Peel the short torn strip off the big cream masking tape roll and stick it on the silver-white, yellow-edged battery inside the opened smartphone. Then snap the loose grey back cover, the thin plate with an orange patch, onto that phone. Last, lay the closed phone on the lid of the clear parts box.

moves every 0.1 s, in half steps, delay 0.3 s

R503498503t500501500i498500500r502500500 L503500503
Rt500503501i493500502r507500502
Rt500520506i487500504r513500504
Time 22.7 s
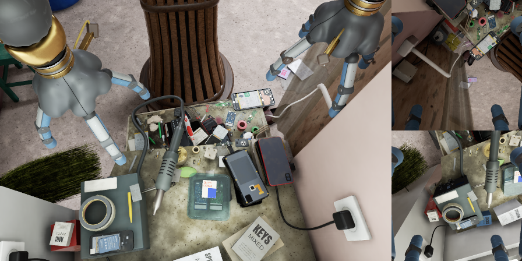C567 R447632313503600499552498414195t500390679i609500679m500609679r391500679e366578380 L569632344500600500401500485195t500610679i610500679m500390679r390500679e481572398

Rt500520506i487500504r513500504
Rt500520505i487500503r513500503
Rt500523503i487500503r513500503 L501498502
Rt500527500i487500502r513500502
Rt500526499i487500502r513500502
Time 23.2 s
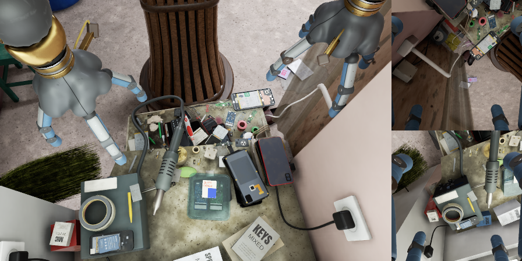C567 R447632313503600499552498414183t500407684i598500682m500609679r402500682e366579380 L569632344500600500401500485195t500610679i610500679m500390679r390500679e481572398

Rt500526496i488500501r512500501
Rt500525494i491500500r509500500
Rt500525492i494500500r506500500
Rt500524490i495500499r505500499
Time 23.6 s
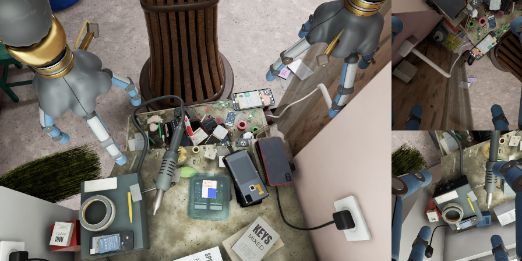C567 R447632313503600499552498414151t500438686i582500685m500609679r418500685e366579380 L569632344500600500401500485195t500610679i610500679m500390679r390500679e481572398

Rt500522489i495500499r505500499
Rt500518491i496500499r504500499
Rt500515493i496500499r504500499
Rt500513494i496500499r504500499
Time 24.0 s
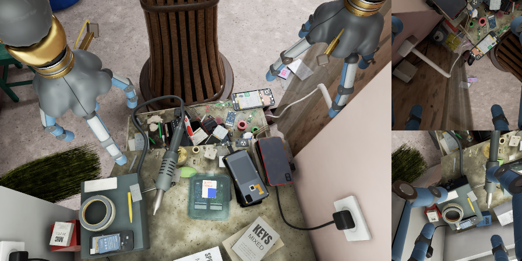C567 R447632313503600499552498414118t500471677i573500685m500609679r427500685e366579380 L569632344500600500401500485195t500610679i610500679m500390679r390500679e481572398

R504496505t500512494i496500499r504500499
Rt500512493i496500499r504500499
Rt500512493i496500499r504500499
Rt500512492i496500499r504500499
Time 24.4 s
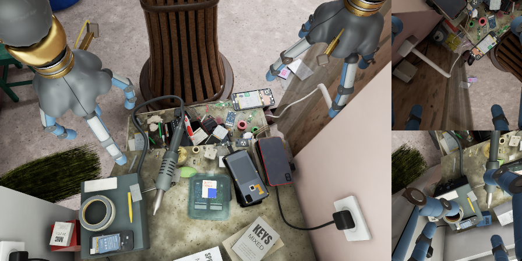C567 R447632313503600499552498414096t500494666i567500684m500609679r433500684e366579380 L569632344500600500401500485195t500610679i610500679m500390679r390500679e481572398

Rt500511492i496500499r504500499
R501500502t500511490i497500499r503500499 L501500504
R498506494498500499500t500513481i497500498r503500498 L494500508
R494516485495498497500t500512485i497500498r503500498 L482498509
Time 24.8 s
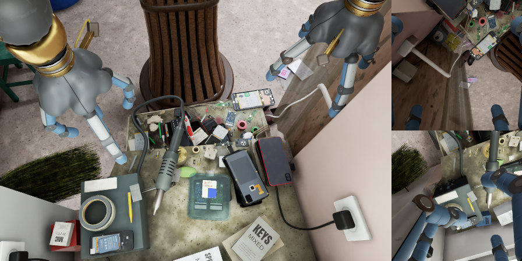C567 R447631314503600499552498414080t500509657i562500683m500609679r438500683e366578380 L569632344500600500401500485195t500610679i610500679m500390679r390500679e481572398

R486530471493496496500t500511485i497500498r503500498 L463496510497500497500
R481540460490496494500t500507488i497500498r503500498 L449496504494498491500
R479548454488496493500t500504492e487540497 L441492481486498479500
R478550450485496492500t500502494e484540500 L439490459477496469500
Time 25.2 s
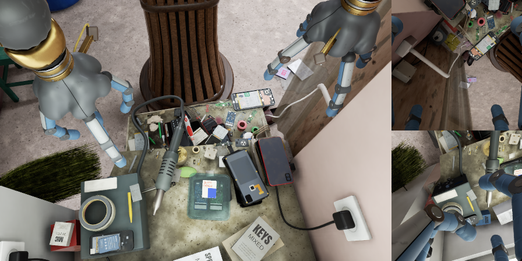C567 R447633312504600498552496415064t500526638i558500681m500609679r442500681e365580380 L567632344500600500401500485195t500610679i610500679m500390679r390500679e479572399

R477550448485494492500t500501495e485542500 L440486442469494461500
R480550450485494492500t500501495 L445486434465494456500
R480550450486496494500 L449486433463494454500
R479550448486496494500 L453486436459496455500
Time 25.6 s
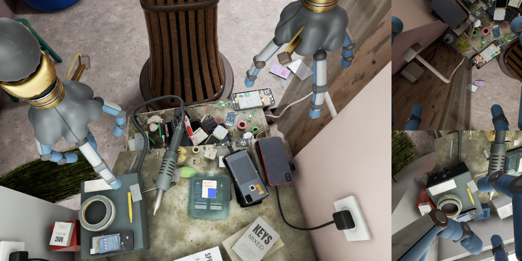C567 R442644301509599490555487417057t500533626i555500679m500609679r445500679e361588380 L555630340515598489402513483195t500610679i610500679m500390679r390500679e464580410

R480550450485496492500 L455488442457496456500
R480550450485496492500e490546503 L455490448457498458500
R481546453486494494500 L456490452457500458500
R482542457488496495500 L461490455458502460500
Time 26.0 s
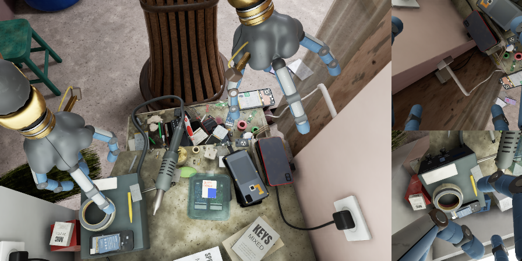C567 R437655288515597482557476421056t500534621i555500679m500609679r445500679e359598380 L544626324546581465412538471195t500610679i610500679m500390679r390500679e448604424

R487532468490498494500 L463492456456504460500
R495520481493498496500t500500502 L464492458456504460500
R498508492t500500501 L467492461456506462500
R500500500 L467490463456510462500
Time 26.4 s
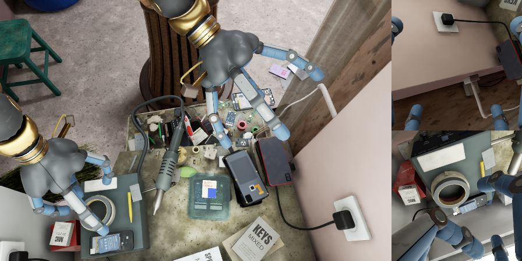C567 R432666277522594474558466426056t500534621i555500679m500609679r445500679e357607381 L534623312567549445426551455195t500610679i610500679m500390679r390500679e445635434

Rt500500499 L468492465456514462500
L468492465456516460500
L468492467458518460500
L470492467460522459500
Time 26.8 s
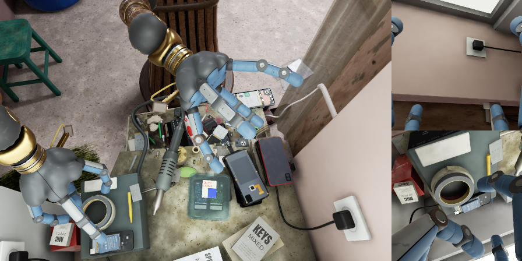C567 R431669274524593471558463428056t500534622i555500679m500609679r445500679e356611381 L525619302573508432439553441195t500610679i610500679m500390679r390500679e456665439

Rt500500501 L474494472465522462500
L477496477470522465500
Rt500501500 L478494481473524468500
Rt500500499 L482496486478522471500
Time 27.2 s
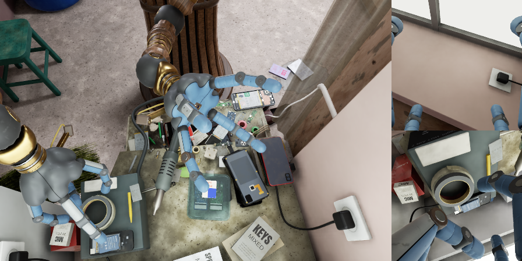C567 R431669274524593471558463428056t500534622i555500679m500609679r445500679e356611381 L516615294559466427445549432195t500610679i610500679m500390679r390500679e478689437

Rt500500499 L485496490482520472500
L487496491482520472500
L488498493484520473500
Rt500500502 L489500497489520474500
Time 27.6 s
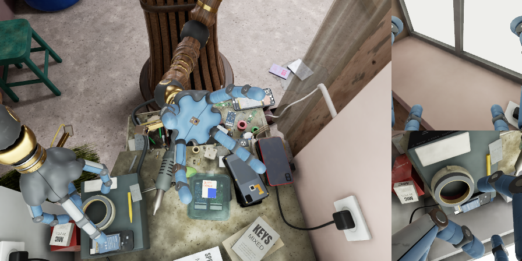C567 R431669274524593471558463428055t500535622i555500679m500609679r445500679e356611381 L509614290537441429444547432195t500610679i610500679m500390679r390500679e499700433

Rt500500501 L489500499491518474500
Rt500500499 L490498501491518475500
Rt500500499 L488502503493518475500
L488502508495516474500
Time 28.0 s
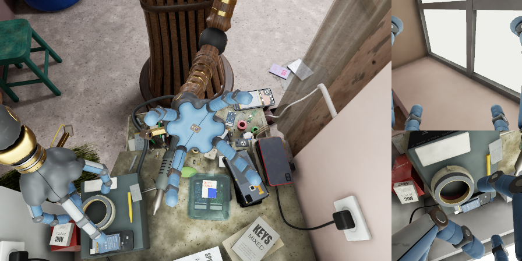C567 R431669274524593471558463428055t500534622i555500679m500609679r445500679e356611381 L503613288514428432443551435195t500610679i610500679m500390679r390500679e516705430

L489504511496516476500
L489504511498516476500
Rt500500501 L489506513501514475500
L489506520504514476500
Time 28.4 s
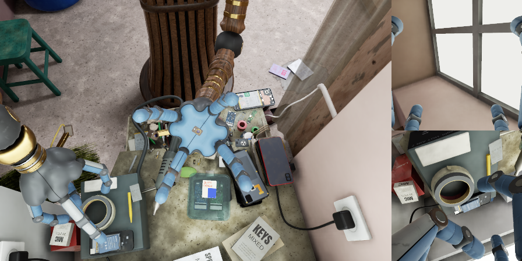C567 R431669274524593471558463428055t500534622i555500679m500609679r445500679e356611381 L498614288492425435445558440195t500610679i610500679m500390679r390500679e531706427

Rt500500499 L487508522506512478500
Rt500500499 L485508523506510478500
L484508525506510478500
L482512532512508476500
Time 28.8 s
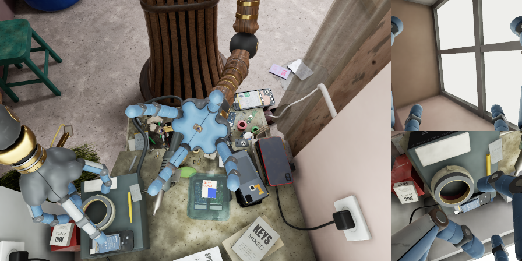C567 R431669274524593471558463428055t500534623i555500679m500609679r445500679e356611381 L493616291474428436448566446195t500610679i610500679m500390679r390500679e545707427

L480512539516506475500
Rt500500502 L478512541518504474500
Rt500500501 L471518547523502471500
Rt500500499 L463522560528496467500
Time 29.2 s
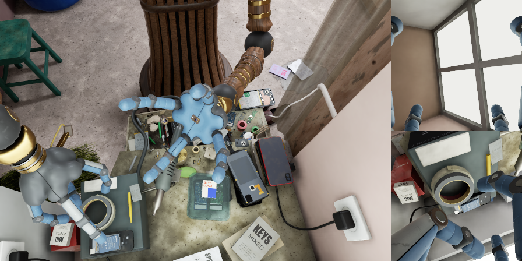C567 R431669274524593471558463428055t500534622i555500679m500609679r445500679e356611381 L487620297457440433457579457195t500610679i610500679m500390679r390500679e560707429

L457526570535492468500
L456524572535490470500
L457524570534488472500
L466520557527488476500
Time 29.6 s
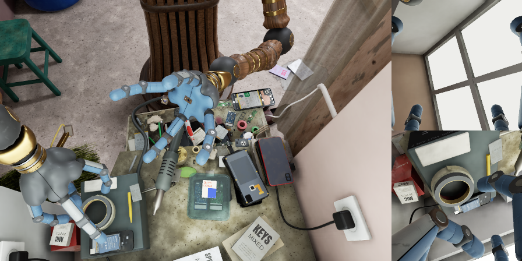C567 R431669274524593471558463428055t500534623i555500679m500609679r445500679e356611381 L479625307447463424474593472195t500610679i610500679m500390679r390500679e576703429

Rt500500502 L476514542520490482500
Rt500500501 L488508524512494491500
hold
Rt500500499
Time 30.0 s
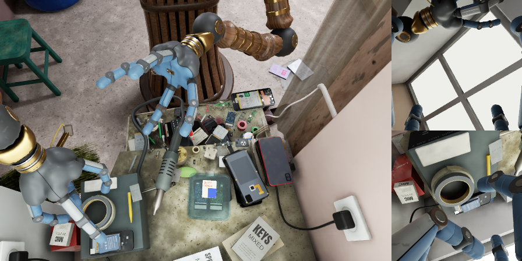C567 R431669274524593471558463428055t500534621i555500679m500609679r445500679e356611381 L470632322449493414496600494195t500610679i610500679m500390679r390500679e577700425

L503496503500500500500
hold
hold
Rt500500502
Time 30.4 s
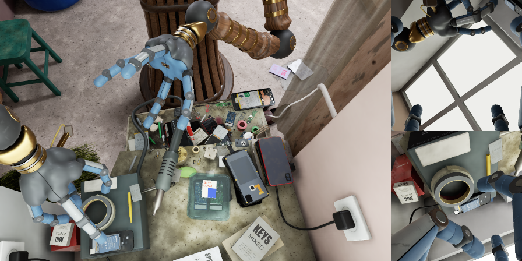C567 R431669274524593471558463428055t500535622i555500679m500609679r445500679e356611381 L468634324451500413500600500195t500610679i610500679m500390679r390500679e575699423

Rt500500501
Rt500500499 L503498503
hold
hold
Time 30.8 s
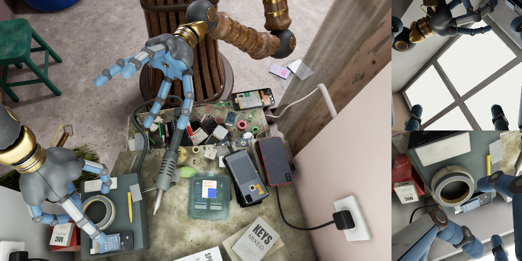C567 R431669274524593471558463428055t500534623i555500679m500609679r445500679e356611381 L468633324451500413500600500195t500610679i610500679m500390679r390500679e575699422

L503498503
hold
Rt500500502 Li501500500r499500500
Rt500500501 Li508500497r492500497
Rt500500499 Li520500490r480500490
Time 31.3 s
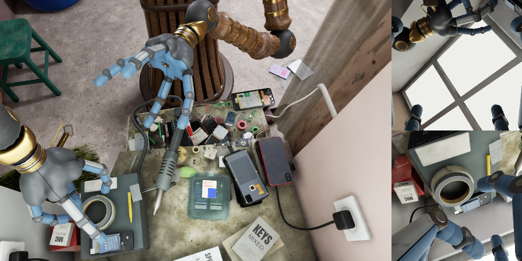C567 R431669274524593471558463428055t500535621i555500679m500609679r445500679e356611381 L468633325451500413500600500195t500610679i610500679m500390679r390500679e575699422

Rt500500499 Li524500487r476500487
Li522500487r478500487
Li515500490r485500490
Li511500491r489500491
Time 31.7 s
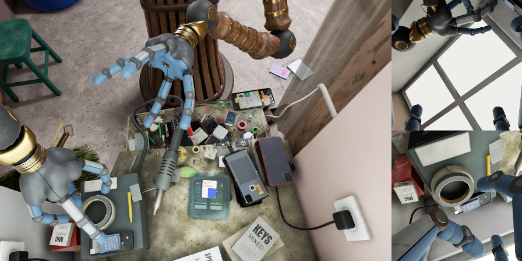C567 R431669274524593471558463428055t500535622i555500679m500609679r445500679e356611381 L468633325451500413500600500195t500610679i619500675m500390679r381500675e575699422

Rt500500502
Rt500500501
Rt500500499 Lt500496500m500504500
Lt500491500m500510500
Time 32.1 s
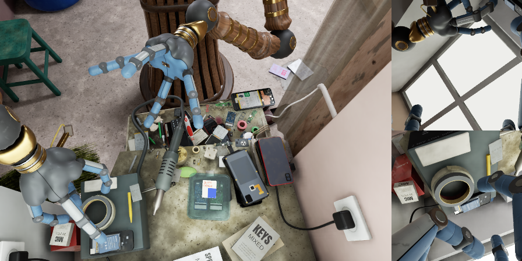C567 R431669274524593471558463428055t500535622i555500679m500609679r445500679e356611381 L468633325451500413500600500195t500610679i642500661m500390679r358500661e575699422

Lt500488500m500512500
Lt500490500m500511500
Lt500493500m500511500
Rt500500502 Lt500495500m500511500
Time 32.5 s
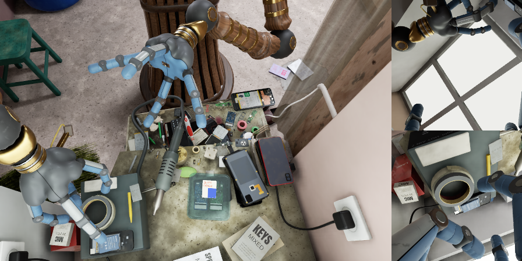C567 R431669274524593471558463428055t500535622i555500679m500609679r445500679e356611381 L468633325451500413500600500189t500605679i646500657m500396679r354500657e575699422

Rt500500501 Lt500495500m500511500
Rt500500499 Lt500494500m500511500
Rt500500499 Lt500492500m500511500
Lt500492500m500511500
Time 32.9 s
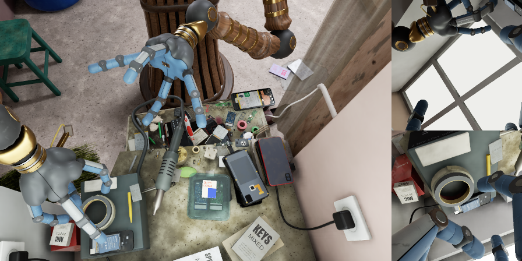C567 R431669274524593471558463428055t500534622i555500679m500609679r445500679e356611381 L468633325451500413500600500163t500593679i646500657m500410679r354500657e575699422

Lt500492500m500511500
Lt500492500m500512500
Rt500500502 Lt500492500m500512500
Rt500500501 Lt500492500m500512500
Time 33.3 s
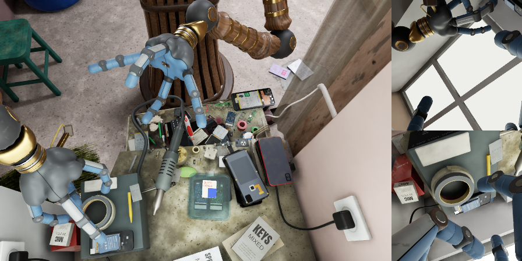C567 R431669274524593471558463428055t500535622i555500679m500609679r445500679e356611381 L468633325451500413500600500140t500584679i646500657m500424679r354500657e575699422

Rt500500499 Lt500492500m500512500
Lt500489500m500512500
Lt500488499m500513499
Lt500488500m500513494
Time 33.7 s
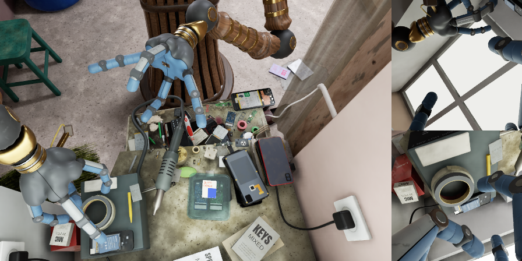C567 R431669274524593471558463428055t500535623i555500679m500609679r445500679e356611381 L468633325451500413500600500115t500574679i646500657m500438679r354500657e575699422

Lt500488500m500512490
Rt500500502 Lt500488500m500511487
Rt500500501 Lt500487496m500512490
Rt500500499 Lt500488491m500511494
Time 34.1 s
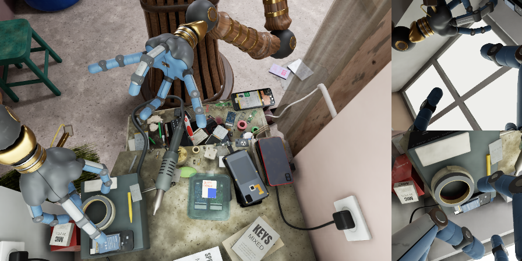C567 R431669274524593471558463428055t500535622i555500679m500609679r445500679e356611381 L468633325451500413500600500085t500559679i646500657m500454677r354500657e575699422

Rt500500499 Lt500490489m500510497
Lt500489488
Lt500489493m500505500
Lt500491496m500504500
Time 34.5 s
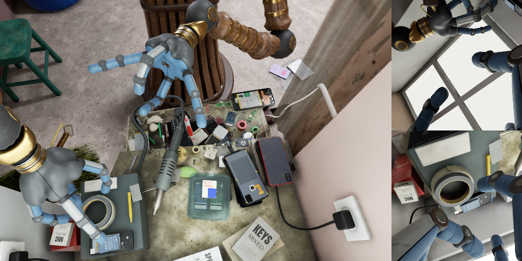C567 R431669274524593471558463428055t500535622i555500679m500609679r445500679e356611381 L468633325451500413500600500053t500542674i646500657m500469664r354500657e575699422

Rt500500502 Lt500494499
Rt500500501 Lt500496500
Rt500500499 Lt500496500
Lt500499500
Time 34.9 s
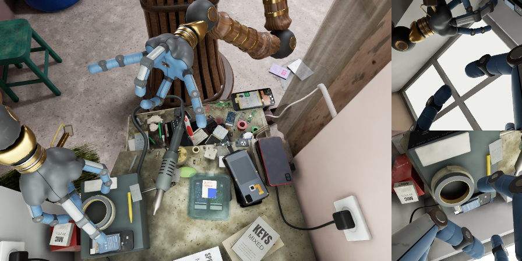C567 R431669274524593471558463428055t500535622i555500679m500609679r445500679e356611381 L468633325451500413500600500032t500529663i646500657m500477663r354500657e575699422

Lt500497498i498500502m500504498r502500502
Lt500499500i500500501m500500501r500500501
Lt500498499i499500501m500502499r501500501
Rt500500502 Lt500499501i500500499m500498501r500500499
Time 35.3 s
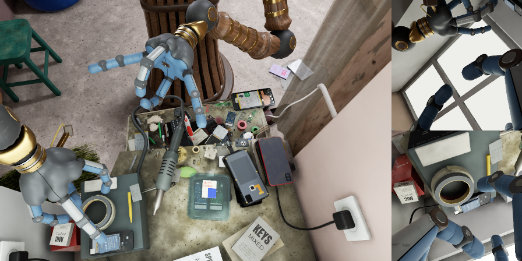C567 R431669274524593471558463428055t500535622i555500679m500609679r445500679e356611381 L468633325451500413500600500026t500524663i646500657m500478663r354500657e575699422

Rt500500501 Li501500499r499500499
Rt500500499 Li504500496r496500496
Rt500500499 Li503500497
Re505498496 Li504500496e502494501
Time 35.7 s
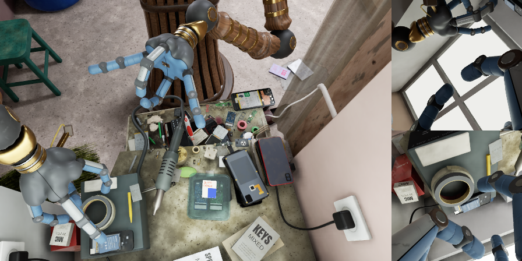C567 R431669274524593471558463428055t500535622i555500679m500609679r445500679e356611381 L468633325451500413500600500023t500522662i643500660m500480662r357500660e575699422

Lr497500497
Re505496496 Le499494511
R503500503t500500502e507496496 Lr497500497e498492515
Rt500500501e507494496 Le498490517
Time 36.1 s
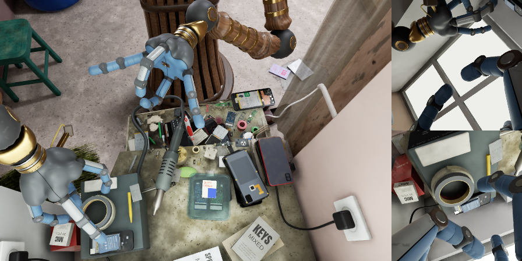C567 R431669274524593471558463428055t500535622i555500679m500609679r445500679e356610381 L468633325451500413500600500024t500522663i642500661m500478663r357500660e575698423

Rt500500499e505494496 Le498490517
Re505492496 Lr497500497e497488519
Re507492496 Le498488521
Re507492496 L503502503e496486524
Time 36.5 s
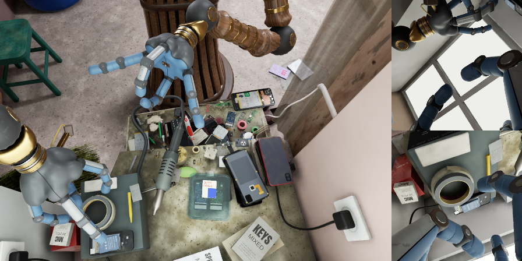C567 R431669274524593471558463428055t500535623i555500679m500609679r445500679e356609381 L468633325451500413500600500024t500522663i643500660m500478663r358500661e575697426

Re507488496 Lr497500497e497484526
Rt500500502e507486496 Le495480528
Rt500500501e507486496 Lr497500497e493478529
Rt500500499e508486498 Lr497500497e493478529
